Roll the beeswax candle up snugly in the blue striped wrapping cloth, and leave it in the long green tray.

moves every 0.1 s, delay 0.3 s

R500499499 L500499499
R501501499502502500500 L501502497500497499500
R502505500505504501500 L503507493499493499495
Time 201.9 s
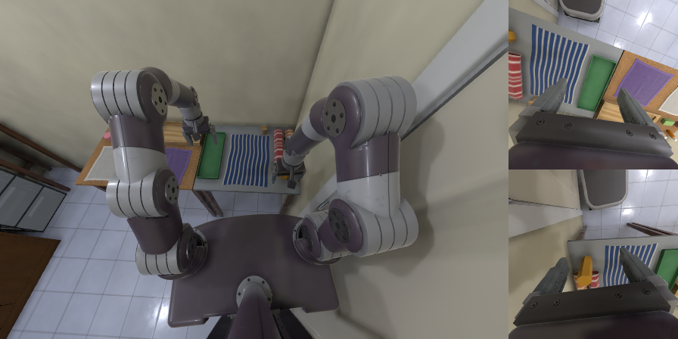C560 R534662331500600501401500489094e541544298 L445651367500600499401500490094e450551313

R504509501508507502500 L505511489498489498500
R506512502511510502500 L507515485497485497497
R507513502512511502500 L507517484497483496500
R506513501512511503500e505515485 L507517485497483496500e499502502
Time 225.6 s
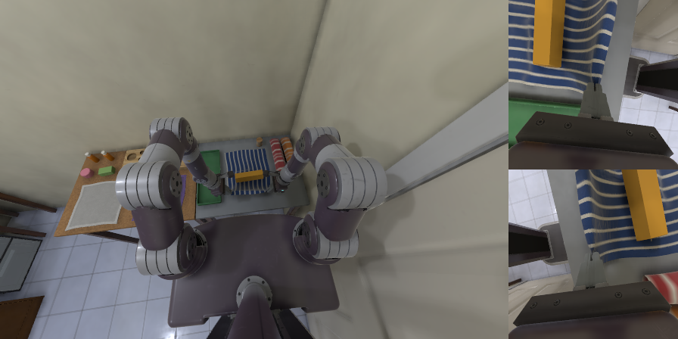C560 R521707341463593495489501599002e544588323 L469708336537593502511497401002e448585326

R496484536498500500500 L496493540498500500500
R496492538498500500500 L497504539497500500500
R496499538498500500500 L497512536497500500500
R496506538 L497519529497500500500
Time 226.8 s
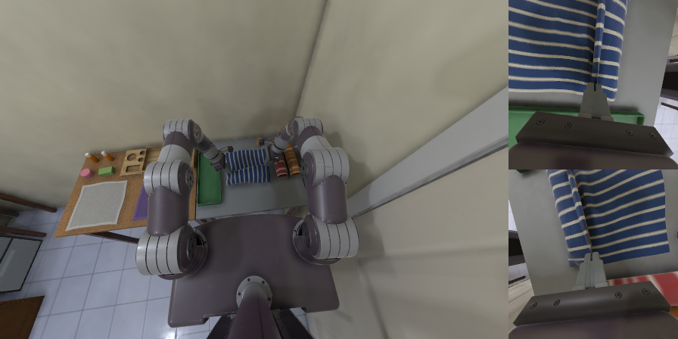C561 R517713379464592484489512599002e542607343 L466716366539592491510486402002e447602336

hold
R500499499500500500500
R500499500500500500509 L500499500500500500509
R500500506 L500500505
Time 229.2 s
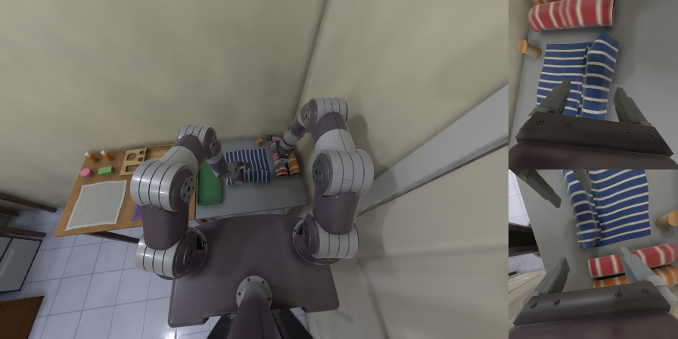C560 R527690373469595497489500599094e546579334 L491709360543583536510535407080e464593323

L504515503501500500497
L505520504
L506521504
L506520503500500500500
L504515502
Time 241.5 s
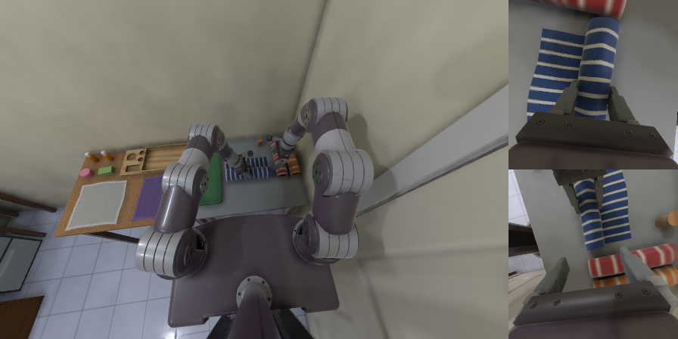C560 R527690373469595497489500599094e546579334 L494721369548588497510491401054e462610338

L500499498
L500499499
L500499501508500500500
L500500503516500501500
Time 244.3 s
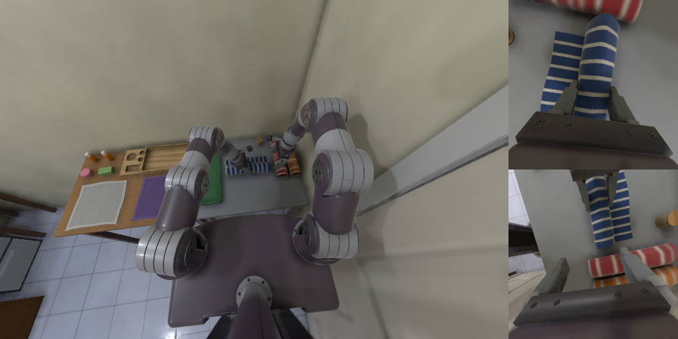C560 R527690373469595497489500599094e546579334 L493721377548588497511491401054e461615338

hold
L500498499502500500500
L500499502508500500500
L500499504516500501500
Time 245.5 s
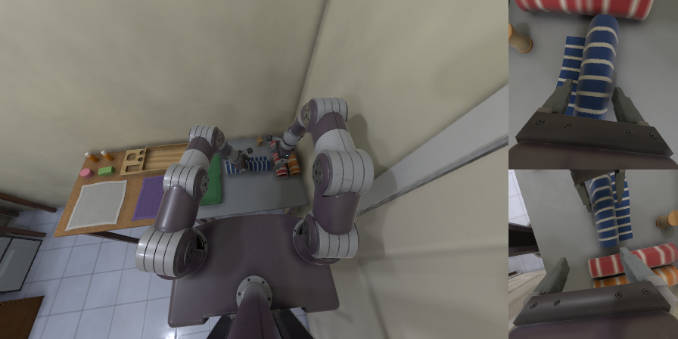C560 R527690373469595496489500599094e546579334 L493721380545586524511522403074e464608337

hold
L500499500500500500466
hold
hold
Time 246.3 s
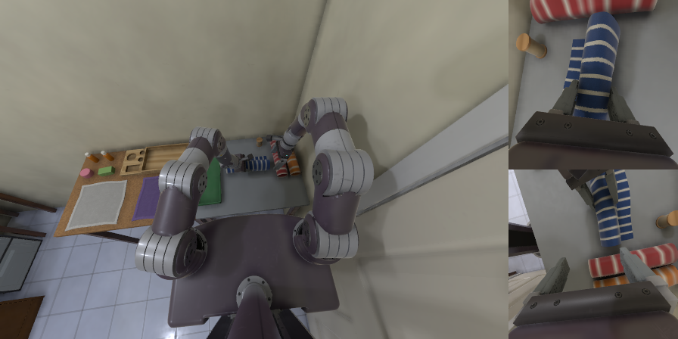C560 R527690373469595497489500599094e546579334 L492721380543582536510536407054e464608335

L501498493
L501499493499500499500
L501499497492500499500
L501499501484500498500
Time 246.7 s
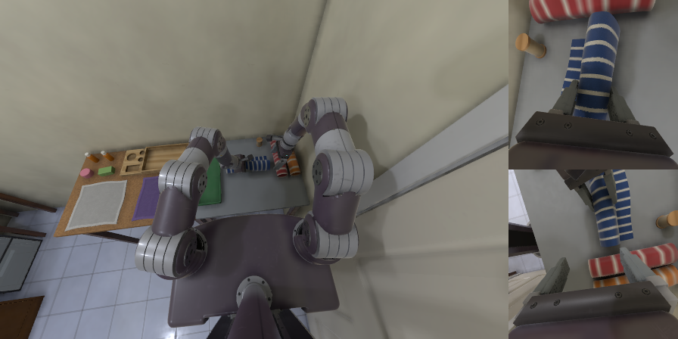C560 R527690373469595496489500599094e546579334 L492721379543583536510535407054e464607335

L500499504480500498500
L499499505480500498500
L498500504480500498500
L498500504480500498500
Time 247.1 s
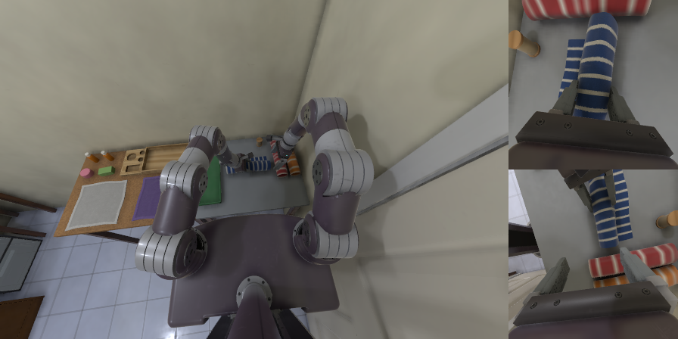C560 R527690373469595497489500599094e546579334 L493721379545586523511521403054e463608338

L498500504480500499500
L498500502484500499528
L498500499491500500500
L499500498498500500500
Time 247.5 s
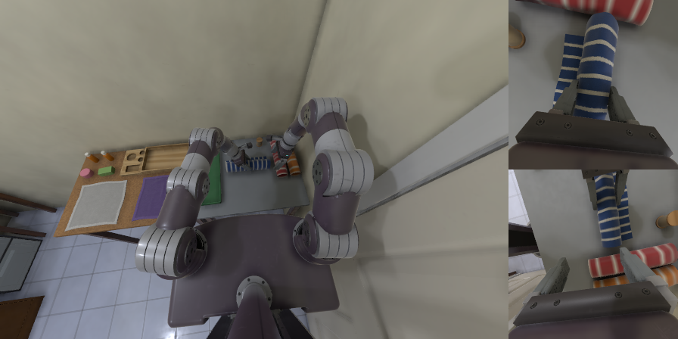C560 R527690373469595497489500599094e546579334 L493721382548588498511491401054e461619338

L501498502507500499500
L501499504514500500500
L500499504518500501500
L500499503519500501496
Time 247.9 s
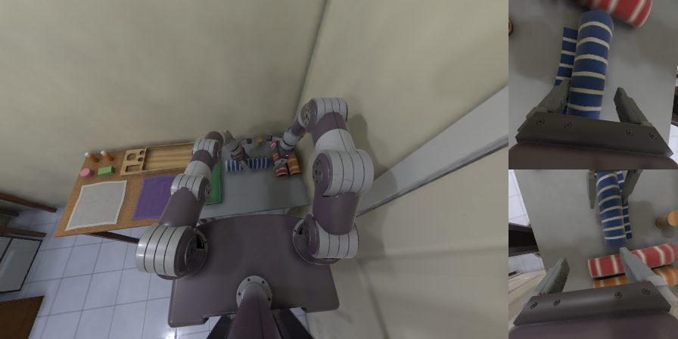C561 R527690373469595497489500599094e546579334 L492721382548587488511481402082e460623337

L499499502520499501500
L499499501521499502496
L499499501520500502500
L499499501519500502500e505494501
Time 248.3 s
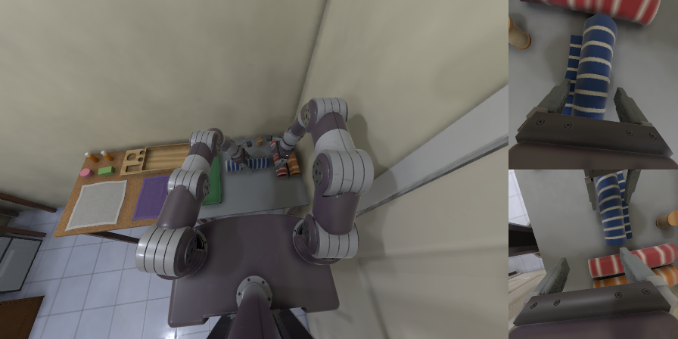C560 R527690373469595496489500599094e546579334 L492721384547587511511507401078e462612338

L499500500513500502500
L498500499
hold
hold
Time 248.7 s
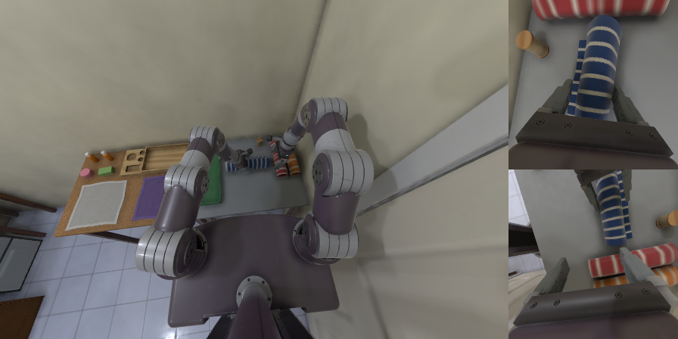C560 R527690373469595497489500599094e546579334 L492722385544583534510533406074e464609339

L500499500500500500466
hold
L500499499
hold
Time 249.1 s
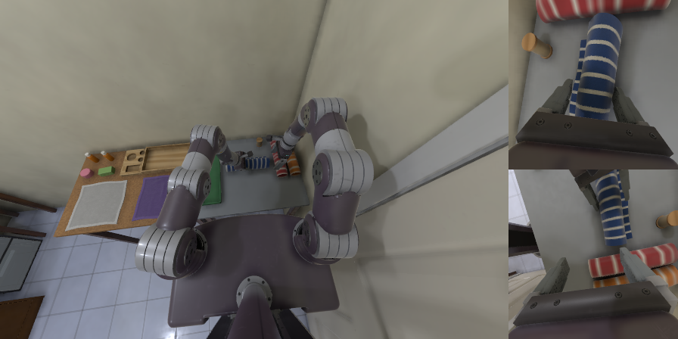C560 R527690373469595497489500599094e546579334 L492722385543582536510536407074e464609338

L500499499499500499490
L500498499495500499490
L501497500491500499490
L501497501486500498500
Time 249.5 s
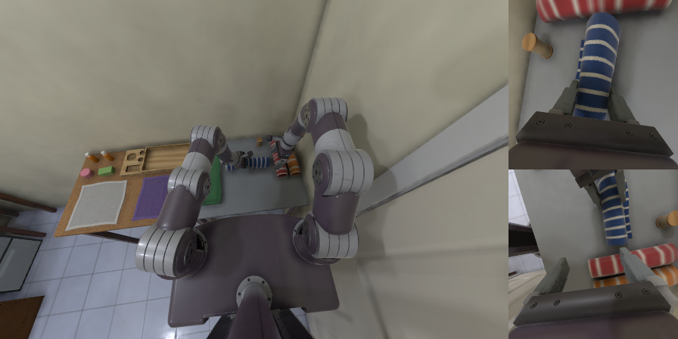C560 R527690373469595497489500599094e546579334 L492722385543583536510535407054e464609338

L500495501483500498500
L499490498482500499500
L498484494482500499500
L494479492482497498500
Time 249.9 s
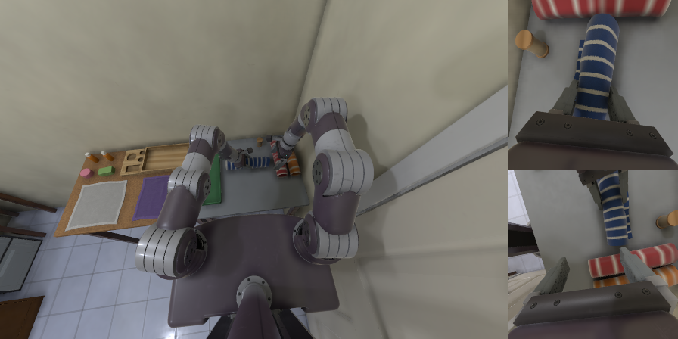C560 R527690373469595497489500599094e546579334 L492721386546586523511520403054e462611339

L489477492484494498500
L482474493487490497500
L476473493490486497500
L472476493492484498500
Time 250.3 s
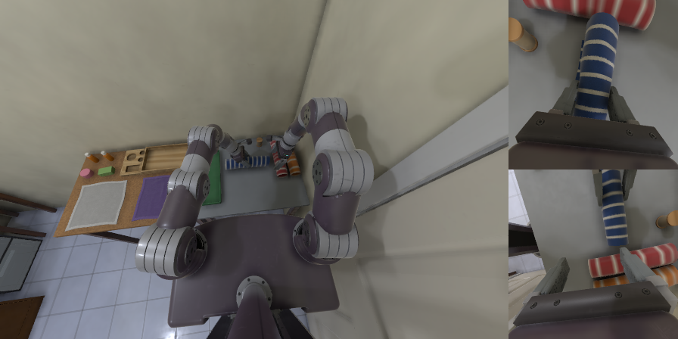C561 R527690373469595497489500599094e546579334 L491715384548588500514493401054e459609339

L470478493493483498500
L470482493495482498500
L470486493497482499500
L470491492498482499500
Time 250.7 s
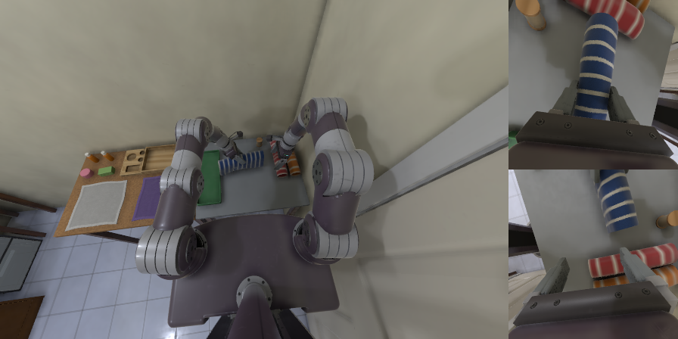C561 R527690373469595496489500599094e546579334 L481705381551586498533479408054e451599338

L469493491499482499500
L469495490499482500500
L469496491500482501500
L470497491500481500500
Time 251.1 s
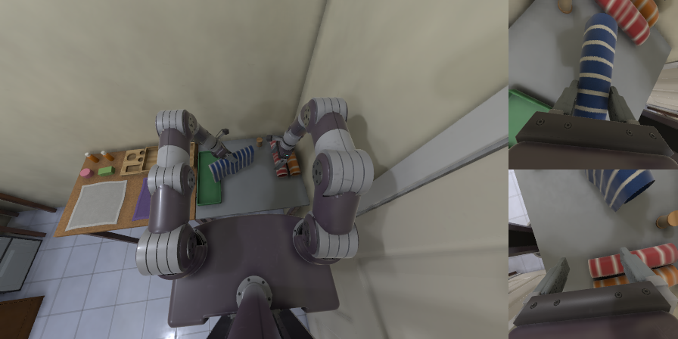C561 R527690373469595496489500599094e546579334 L466700378552585511559474423054e442591336

L470497491500481500500
L469497491499482500500
L469497491500482500500
L468499490500481500500
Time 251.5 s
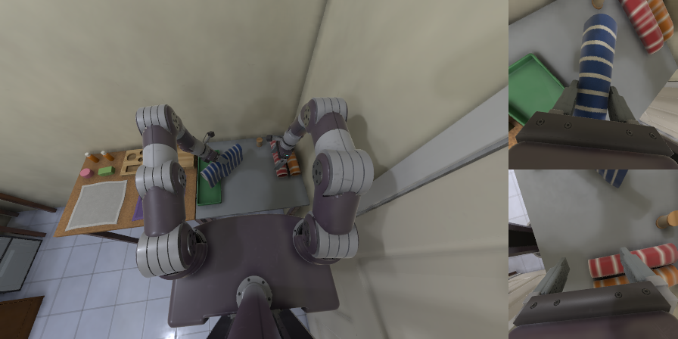C561 R527690373469595496489500599094e546579334 L453699374547585524578474443054e434585333

L469499491500481500500
L470500491500482500500
L470500491500482500500
L470501491500482500500
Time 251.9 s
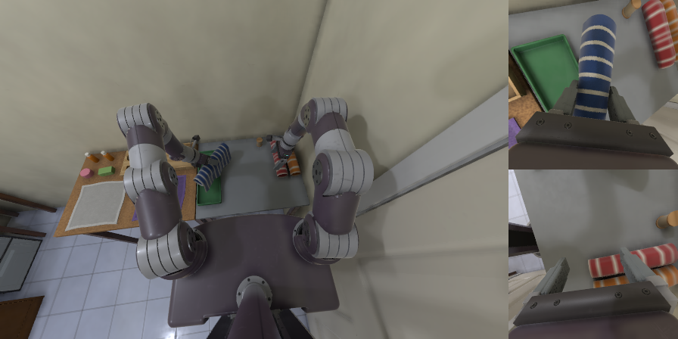C560 R527690373469595496489500599094e546579334 L442699371540585535589474463054e426583329

L470501490500482500500
L470501491500481500500
L471501490499482500500
L476500492500485501500
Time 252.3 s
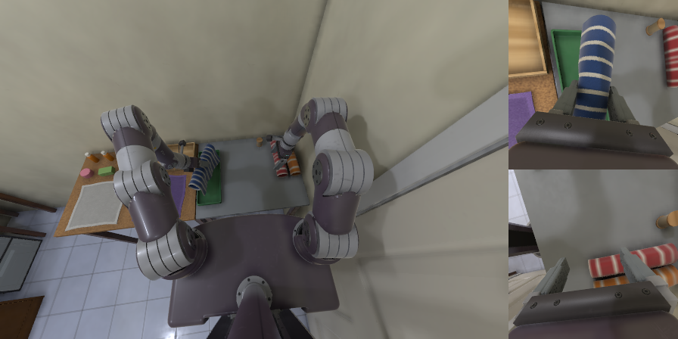C560 R527690373469595497489500599094e546579334 L429700367529585544596474488054e419583326

L482499494500489501500
L490498496500494500500
hold
hold
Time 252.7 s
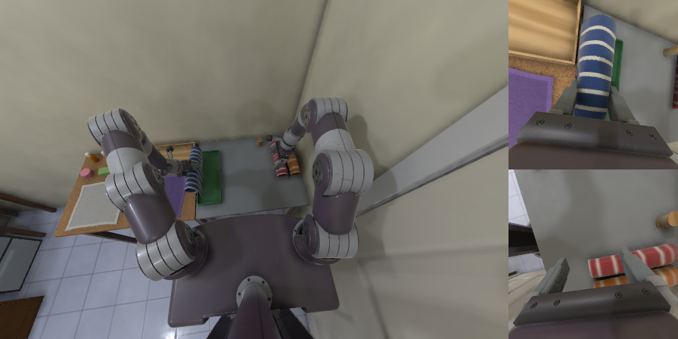C560 R527690373469595497489500599094e547579334 L417701364516585549596474513054e415583323

hold
hold
L501498499
L502498499
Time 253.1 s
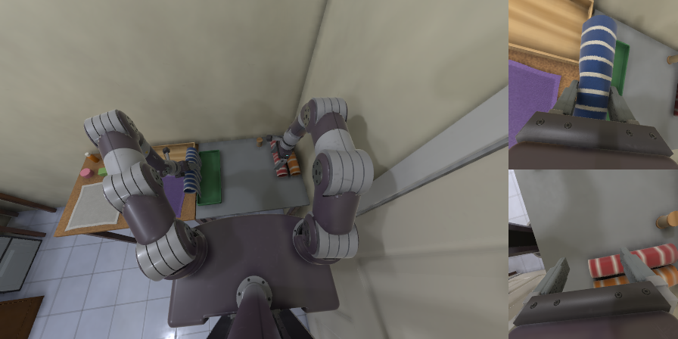C560 R527690373469595497489500599094e546579334 L416701363516585549595474515054e414583323

hold
hold
hold
hold
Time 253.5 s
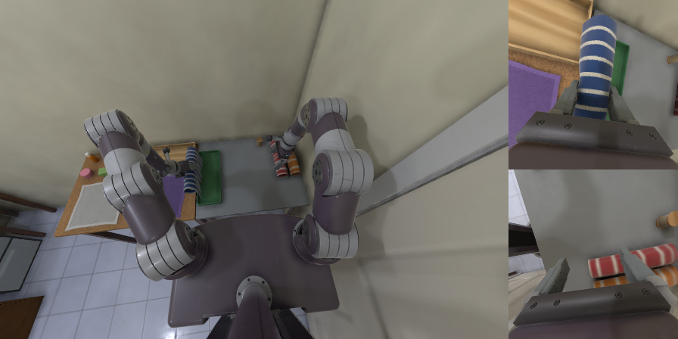C560 R527690373469595497489500599094e546579334 L416701363516585549595474514054e414583323

hold
hold
hold
hold
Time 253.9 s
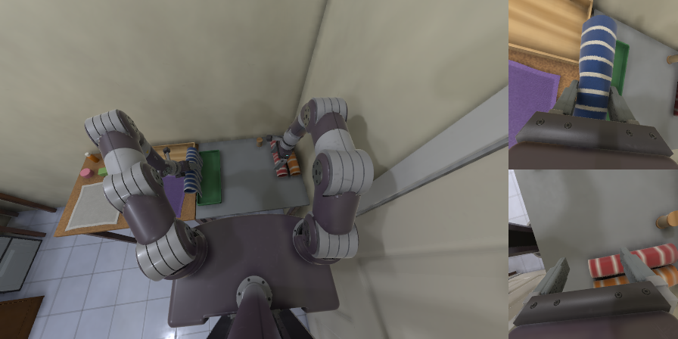C560 R527690373469595497489500599094e546579334 L416701363516585549595474514054e414583323

hold
L503507499
L506517500
L512520500
